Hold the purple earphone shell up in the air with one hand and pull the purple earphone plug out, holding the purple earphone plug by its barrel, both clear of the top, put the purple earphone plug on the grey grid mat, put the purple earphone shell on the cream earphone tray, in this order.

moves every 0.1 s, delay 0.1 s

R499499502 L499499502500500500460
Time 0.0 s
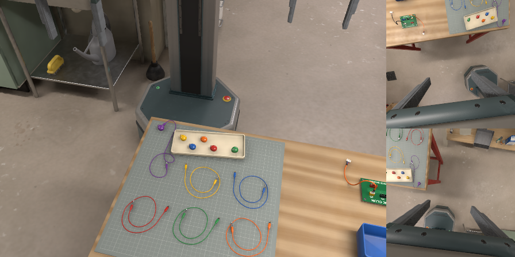C547 R426633451500600500403500523128e380589519 L581628463500600500403500523128e626549535

R500500501500500499500 L498502503499500501460
R501502501499500498460e500499499 L497507506497500502460
R504506500498501496460e496499502 L497517511493500505500
R507510499498501494460e493497505 L495527517489500508500
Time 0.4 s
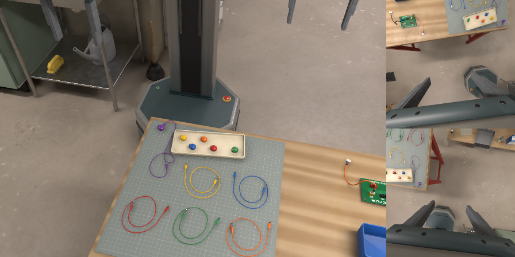C547 R426633450501600500403501523088e379589519 L581630464499600498403499523121e627550536

R510513498497502491460e490503506 L494534521486500511460
R512515497497502490460 L492535521485500511460
R511516497497502489470 L491534520486500511479
R509515497497502491500 L491529517489500509500
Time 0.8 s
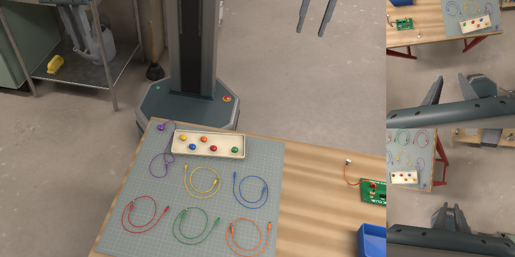C547 R430638449510599497404511525018e376589520 L580641470488598483403492524044e640567546

R507512498497501492500 L491523514491501507500
R506508498498501493500 L492517511493501505500e509603506
R505508499498501494500 L494515510494501505500e496607499
R505507499498501495500 L496515510494500504500
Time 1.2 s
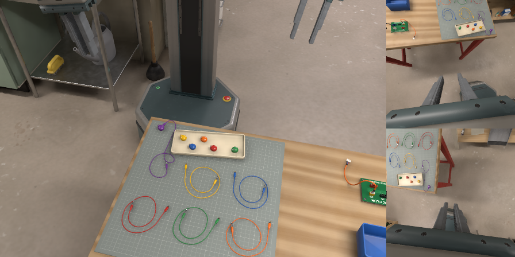C547 R432642448519598494406520526018e373594522 L577649474479594473404486526044e648600552

R506508499498501494500 L497516511494499504500
R509512498497502492500 L494518510494500504500
R512517497496502489500 L489520509494500504500e488553512
R513518496496502488500 L480517501496502502500e491526498
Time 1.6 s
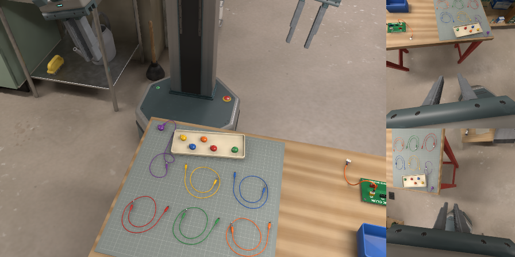C547 R435645447526596491408527527018e371598523 L575654477474590466405483527044e645629555

R512518496496502488500 L474513494499502500500
R511516496497502488500 L470508488501503498500
R510514496497502490500 L471506487503503497500
R509512497497502491500 L473505488503503497500e490487463
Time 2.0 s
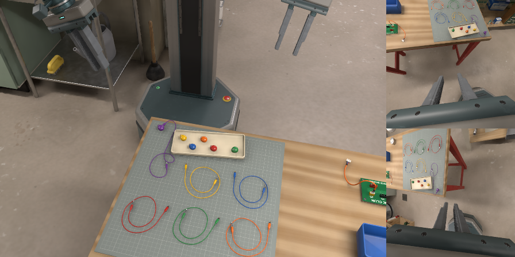C547 R439652445538591486413540528018e368606525 L567659474473590466406483530044e643633552

R508510498497502492500 L474504488503503497500e482505461
R507510499497501493500 L474504488502503497500e476517461
R509512498497501492500 L468505485503503497500e464528452
R511516496497502489500 L457507480504504496500e452531441
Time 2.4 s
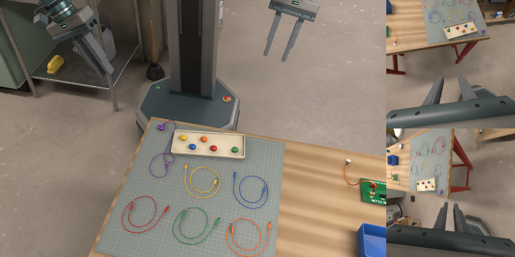C547 R442655444546587483417549528018e367611527 L559661470475592470406485532044e638631539

R514519495496503487500 L447508475505505495500e447520434
R514521494495503485500 L442509472505506494500e445505433
R514519495495503486500 L442508471505506493500e447493437
R512517497496502487500 L442509472505507493500e449484442
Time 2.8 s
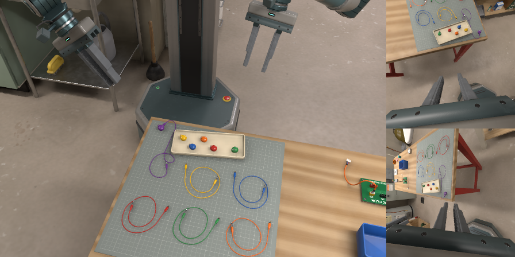C547 R447662442557579478426561528018e365620529 L542665461479595477408488537044e623638520

R510513498497502490500 L443509472505507493500e445485446
R507509498497501493500 L443509472505506494500e445483451
R504505499498501496500 L443509472505506494500e440484454
L443509472505506494500
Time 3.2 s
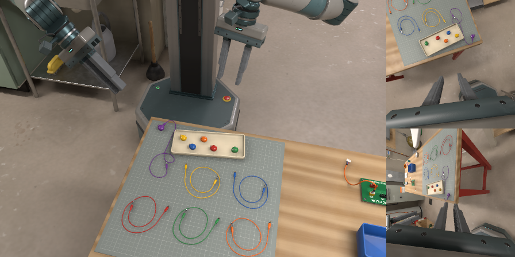C547 R450667441565572474433570527018e365629532 L523668452485598485410493543044e605634501

L442510472505506494500e434486462
L441510471505506494500e431485466
L441510470505506494500e428484470
L442510471505506494500
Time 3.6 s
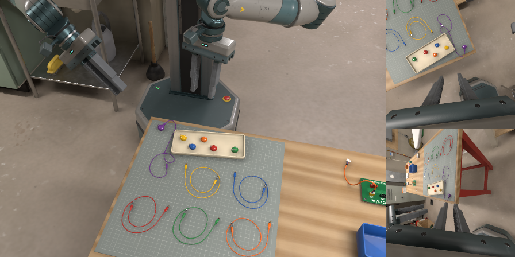C547 R450667441565571473434571527018e365630533 L504672442492599493413496549044e584628488

L444512472504506494500
L447514475504505495500
L453519479502504496500
L462524484501502498500
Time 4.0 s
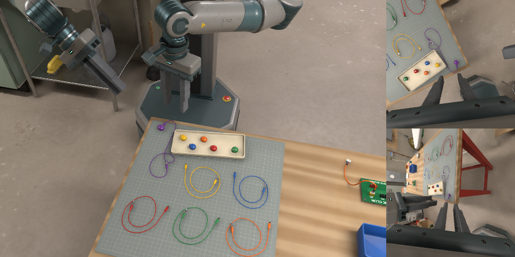C547 R450667441565571473434571527018e364630533 L486676432499600499416499554044e559624481

L472525489500501499500
L481521494
L490515497
hold
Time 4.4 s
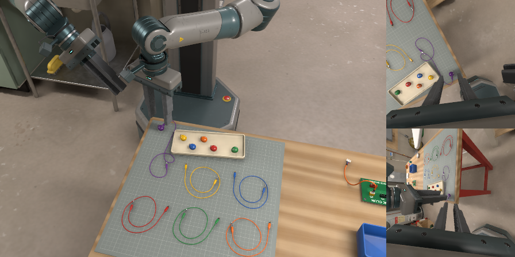C547 R450667441565571473434571527018e364630533 L476683429501600500417501555044e544625480

L499503501
hold
hold
hold
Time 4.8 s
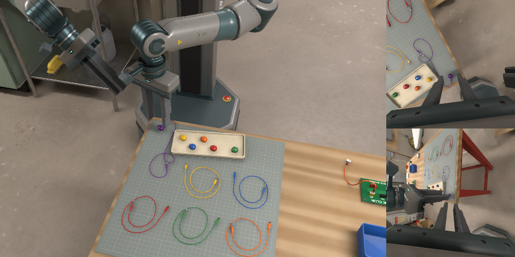C547 R450667441565571473434571527018e364630533 L475685428500600500417501555044e543626481

hold
hold
R502498502
L501498502
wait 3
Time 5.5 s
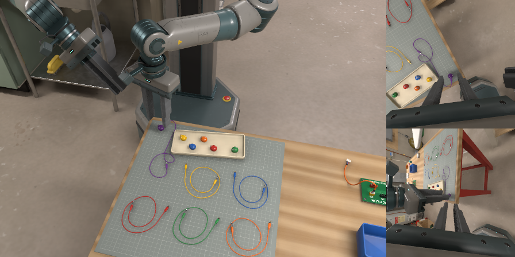C547 R450667441565571473434571527018e364630533 L475685429500600500417500555044e543626481

L501504501500501500488
L501510500
L501518500
L501521500
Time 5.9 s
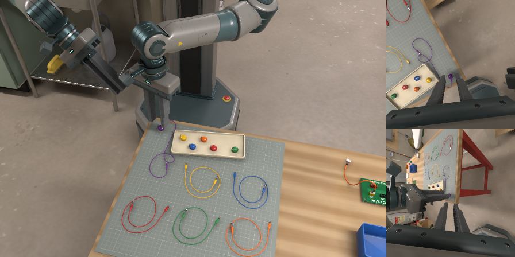C547 R450667441565571473434571527018e364630533 L476687428500600500417500556032e543627481

L500518500500500501500
L500512500
L500506501
hold
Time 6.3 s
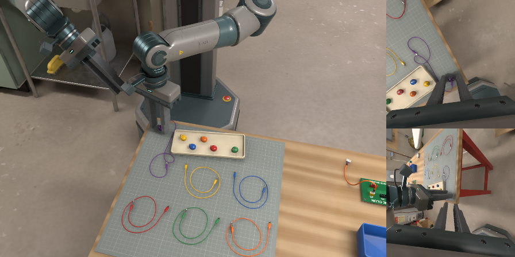C547 R450667441565571473434571527018e364630533 L476692428500600500417500556032e542630482

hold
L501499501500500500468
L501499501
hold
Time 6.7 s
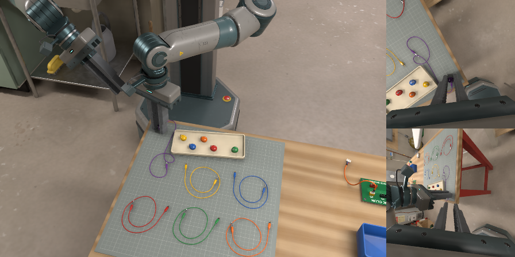C547 R450667441565571473434571527018e364630533 L476693428500600500417500556019e542630482

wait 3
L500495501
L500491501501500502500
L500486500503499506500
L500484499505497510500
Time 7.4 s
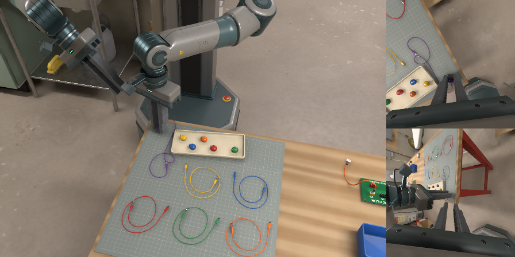C547 R450667441565571473434571527018e364630533 L475691428499600501417498556019e542630482

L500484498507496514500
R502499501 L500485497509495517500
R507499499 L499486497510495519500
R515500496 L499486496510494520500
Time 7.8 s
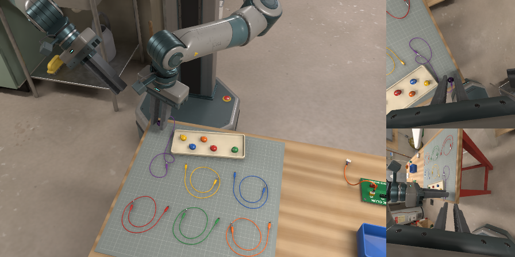C547 R450667441565571473434571527018e364630533 L475687427483598509416481551019e546630482

R526501490 L499486496510494520500
R535502486 L499486496510494520500
R542502484 L499486496510495519500e505501501
R543503483500500500500 L500485496510495519500
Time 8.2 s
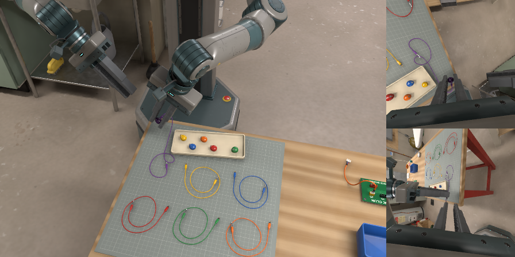C547 R459667437566571474434571527018e370630529 L474683425461590518420457542019e550632482

R540506485 L500484495510494519500
R533509488 L499484495510494519500
R523509492 L499487497508495516500
R514507496 L499490499506497512500
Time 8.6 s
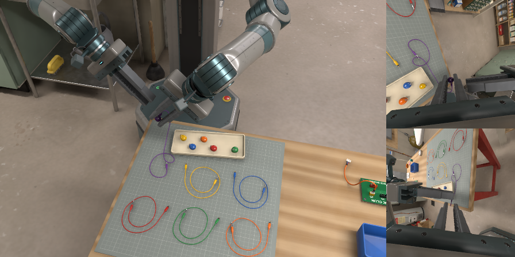C547 R471670432566571474434571527018e381630522 L474678423441577525430436531019e553633483

R507504499 L499494500503498507500
hold
R500500501
L500498502
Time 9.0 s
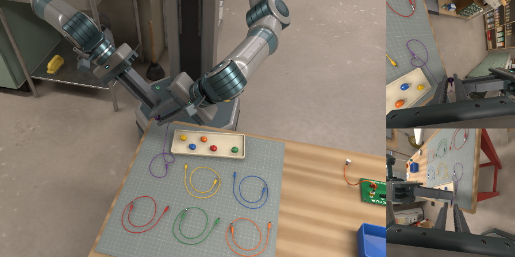C547 R474672431566571474434571527018e384631521 L474676423434571527435429527019e553634483

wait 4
R499498502 L499498502
R498498502 L498498503
hold
hold
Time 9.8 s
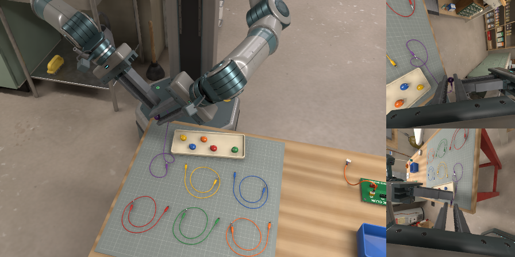C547 R474671431566571474434571527018e384631521 L474676423435571526435429527019e553634483

hold
R500499501
hold
R501501501
R503503500498499500500
R506507499
R509511497497498501500
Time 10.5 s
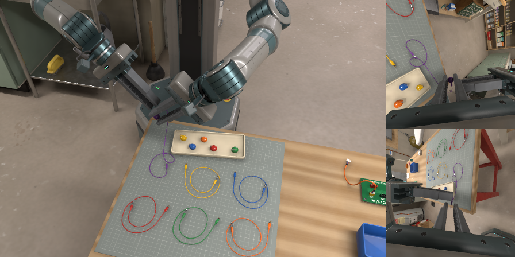C547 R474672431566571473434571526018e384631521 L474676423435571526435429527019e553634483

R510511497497498501500
R509509497
R505505499
hold
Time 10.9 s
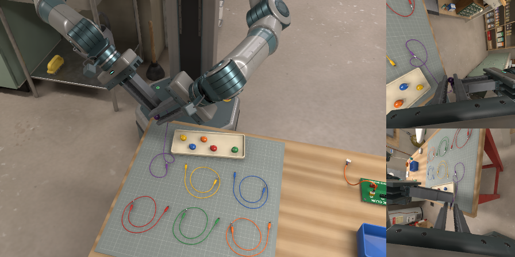C547 R477676429566570473433571523018e387633520 L474676423435571526434429527019e553634483

R501500501
hold
R500499501500500500482
hold
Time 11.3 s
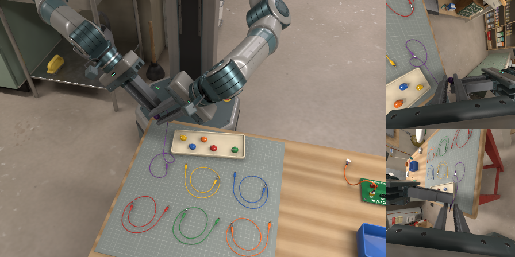C547 R477676429566570473433571522018e388634520 L474676423435571526434429527019e553634483

R500499502
hold
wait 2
R500499503 L500499501
R501499505
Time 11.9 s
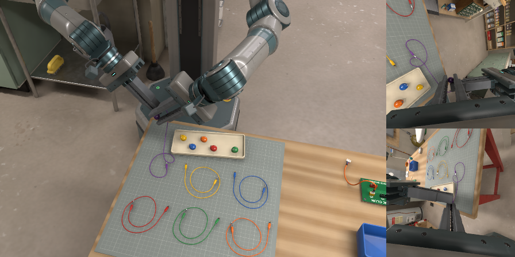C547 R477676429566570473433571522003e388634520 L474676423435571527435429527019e553634483

R502499508
R503499511
R504499513
R504499513
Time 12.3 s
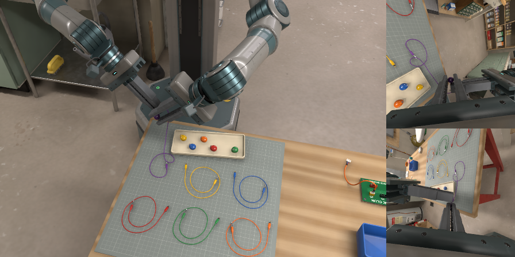C547 R478677431565570473433571523003e387634520 L474676423435571527435429527019e553634483

hold
R502499506
hold
hold
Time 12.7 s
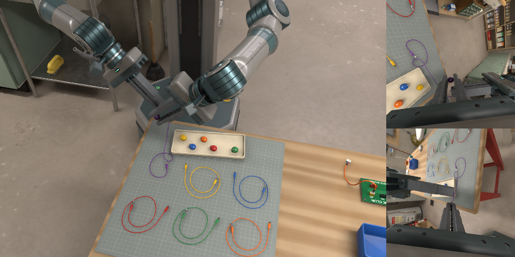C547 R479677434565570473433571523003e385635521 L474676423435571526434429527019e553634483

hold
R499501502501501502500 L504495501
R498505501503502505500 L511492499500500498500
R498509500506504510500 L523491496498500495500
R497512499508505515500 L534493495496499490500
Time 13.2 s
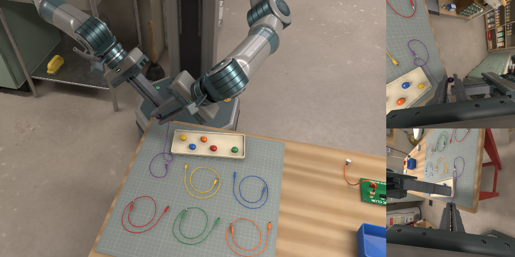C547 R479678434563573473431568525003e385634521 L476675422435572526434430527019e554634483

R496512498510507518500 L544499495495499486500
R496510497511507520500 L551505496494498482500
R495509496512508521500 L554508496493498480500
R495509496511508521500 L554509495492498478500
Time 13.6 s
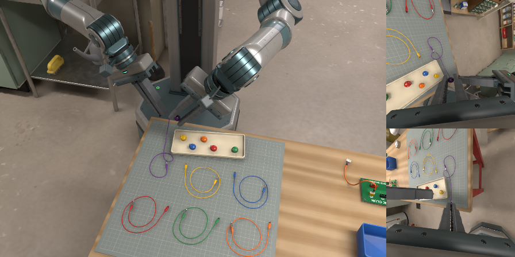C547 R478682433546586479422550537003e393627515 L490675420447582521423443529019e561631483

R495508497511508521500 L554510495492498478500
R495508497511508521500 L552510495492498478500e518488500
R495508497511507521500 L544510496492498478500e513489500
R495509498510507519500 L535509497493498478500e506490500
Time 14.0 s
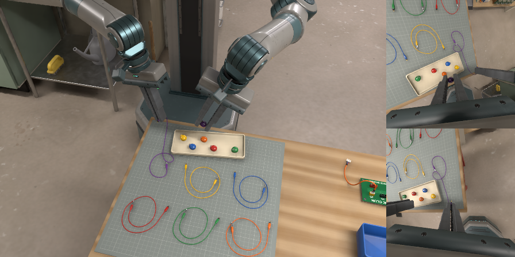C547 R477686431523597488417526549003e409618509 L508679418469594511411467532019e570628484

R496512499507505515500 L526509498493498478500
R496515501504504510500 L519508498493499480500
R497514501 L513506499494499484500
R498511502 L508504500496499488500
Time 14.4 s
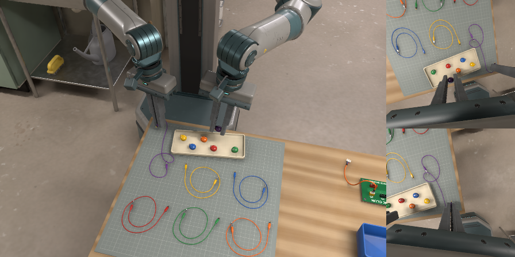C547 R476690430507600496417508556003e427615506 L517682416492600503406491532019e572625484

R499506502
R500503502500500500514 L502500501
L500499501499500499500
hold
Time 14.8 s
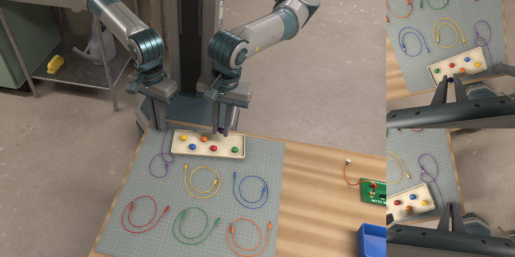C547 R476693430506600496417507556017e429616507 L519683416500600501405499531019e571625483

hold
hold
hold
hold
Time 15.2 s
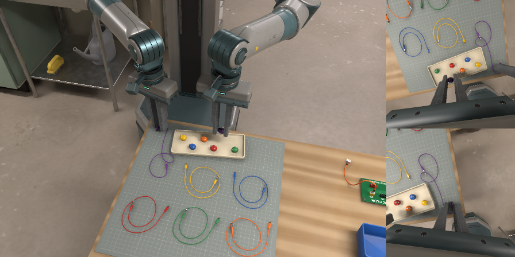C547 R476693430506600496417507556017e429616507 L519683416500600500405500531019e571625483

hold
R498498503
hold
hold
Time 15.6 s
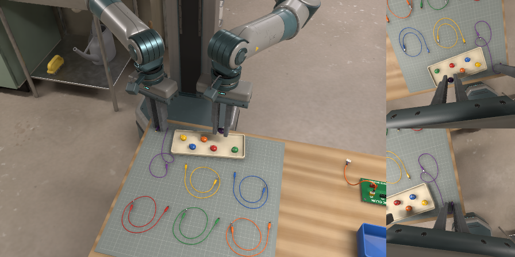C547 R476693430506600496417507556017e429616507 L519683416500600500405500531019e571625483

hold
hold
hold
hold
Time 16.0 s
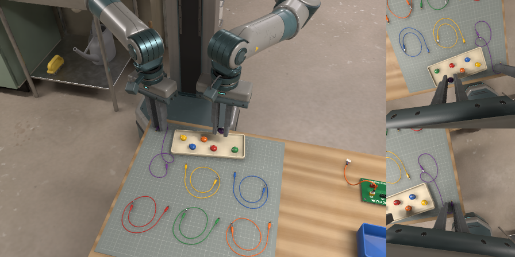C547 R475693430506600496417507556017e429616507 L519683416500600500405500531019e571625483

hold
R499494502 L499504501
R498487503 L499510501
R496476505 L499517501
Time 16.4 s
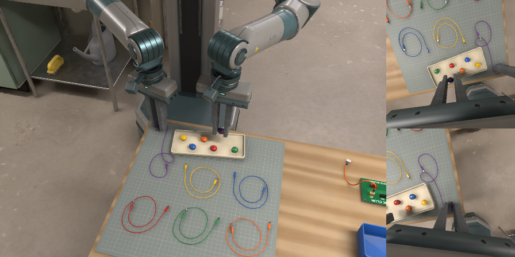C547 R475692430506600496417507556017e429616507 L519684416500600500405500531019e571625483

R493465508 L499520501
R489456511 L499518501
R487453514 L499512501
R487460514 L500506501
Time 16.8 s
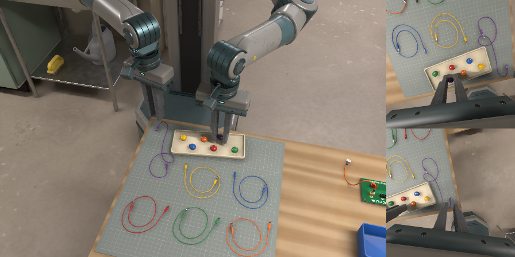C547 R473681432505600496417507556017e423611506 L518691416500600500405500531019e570628484

R490470512 L500502502500500499510
R494482508
R497491504
hold
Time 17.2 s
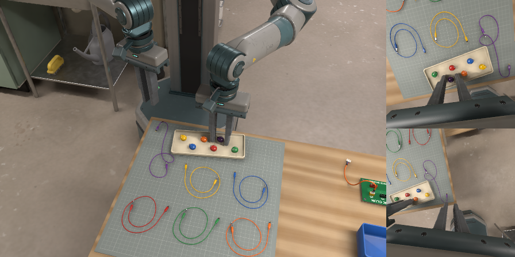C547 R470672435506600496417507556017e415605507 L518692416500600500405500531029e570629484

hold
hold
L499494501
L499488502
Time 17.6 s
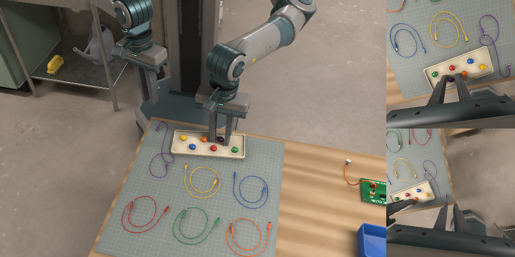C547 R470671435506600496417507556017e415605507 L518692416501600500405500531029e570629484

L500476503
L501465505
L502454508
L502449511e507477497
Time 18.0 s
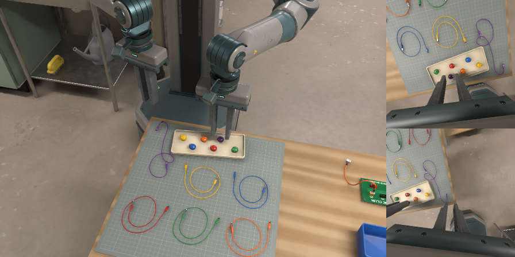C547 R470671435506600496417507556017e415605507 L519684416501600500405500531029e570627484

L501455511e506479498
L501466508500500500500
L500480506
L500490503
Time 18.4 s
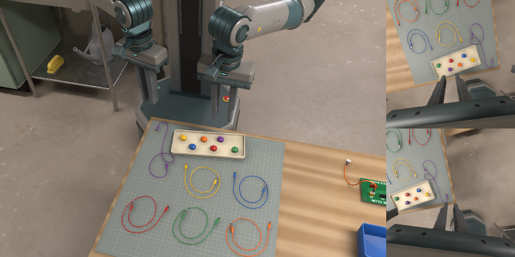C547 R470671435506600496417507556017e415605507 L519671419500600500405500531029e574620483

hold
hold
hold
hold
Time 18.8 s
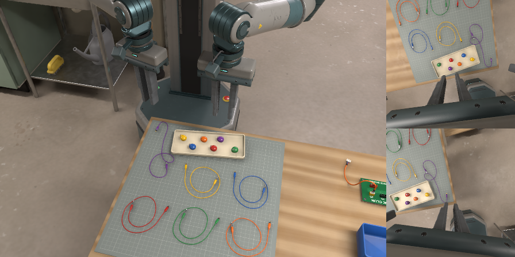C547 R470671435506600496417507556017e415605507 L519669419500600500405500531029e574619483

hold
hold
hold
hold
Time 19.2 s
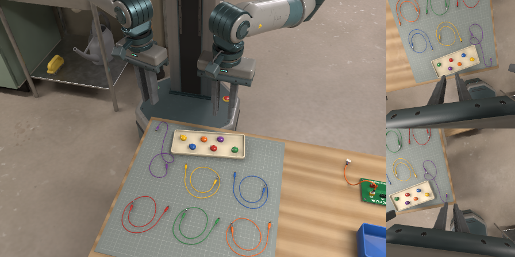C547 R470671435506600496417507556017e415605507 L519669419500600500405500531029e574619483

hold
hold
hold
hold
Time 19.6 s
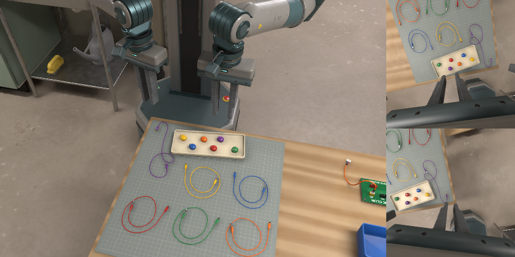C547 R470671435506600496417507556017e415605507 L519669419500600500405500531029e574619483

done
